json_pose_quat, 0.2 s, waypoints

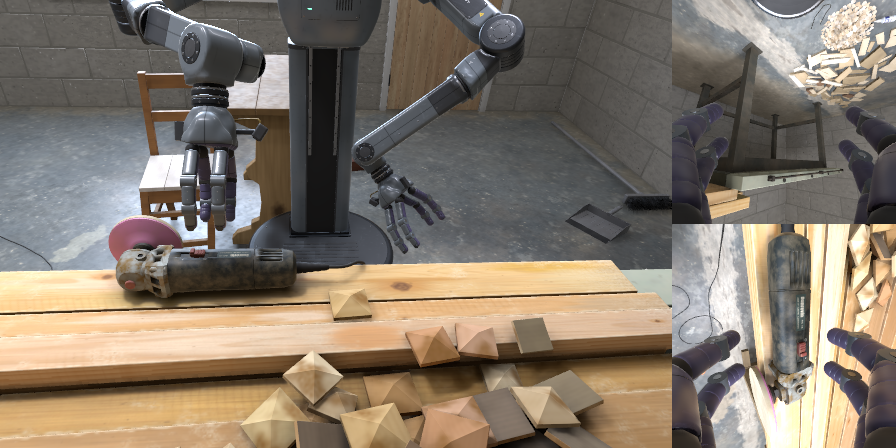R 843 -242 975, 48 -1 -88, 88 1 48, 99, tips 22 -59 176, 22 59 176, -22 59 176, -22 -59 176. L 484 247 677, 47 58 -67, -77 63 0, 140, tips 23 80 176, 22 -80 176, -22 -79 176, -22 80 176. Camera 1504 -103 1420, -82 9 -57, 8 100 4
{"right": {"position": [0.843, -0.242, 0.975], "rotation": [0.180, 0.684, 0.686, 0.170], "gripper": 0.099, "thumb": [0.022, -0.059, 0.176], "index": [0.022, 0.059, 0.176], "middle": [-0.022, 0.059, 0.176], "ring": [-0.022, -0.059, 0.176]}, "left": {"position": [0.484, 0.247, 0.677], "rotation": [0.367, -0.392, 0.826, 0.174], "gripper": 0.140, "thumb": [0.023, 0.080, 0.176], "index": [0.022, -0.080, 0.176], "middle": [-0.022, -0.079, 0.176], "ring": [-0.022, 0.080, 0.176]}}

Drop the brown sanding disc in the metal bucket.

{"right": {"position": [0.811, -0.242, 0.998], "rotation": [0.227, 0.670, 0.672, 0.220], "middle": [-0.022, 0.060, 0.176]}, "left": {"position": [0.483, 0.246, 0.678], "gripper": 0.139, "thumb": [0.022, 0.080, 0.176], "index": [0.022, -0.079, 0.176]}}
